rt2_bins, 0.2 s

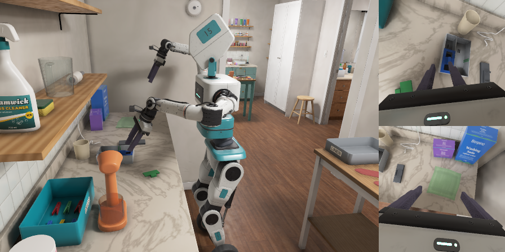R 410 -360 327, 45 0 -90, 0 -100 0, 128. L 555 260 107, 49 -15 -86, 23 -93 30, 43. Base. Camera 511 1524 666, -19 -92 -34, -98 19 2

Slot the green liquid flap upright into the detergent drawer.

0 128 128 128 128 128 128 0 114 147 129 89 151 165 152 128 128 128
